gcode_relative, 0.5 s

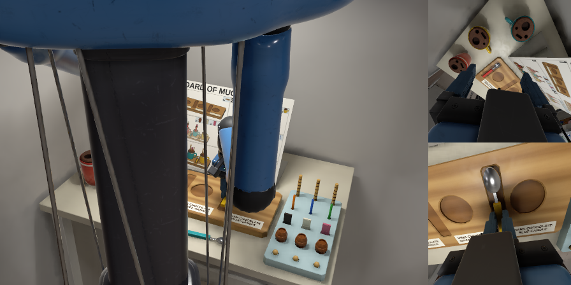R 365 -229 50, 0 0 -100, -49 -87 0, 13. L 680 29 278, 0 0 -100, 16 -99 0, 94. Base. Camera -654 -24 843, 85 -13 -51, -14 -99 3

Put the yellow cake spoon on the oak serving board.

T1 G91 G1 X-0.5 Y1.0 Z-13.0 A0.0 B0.0 C0.0 S9.1
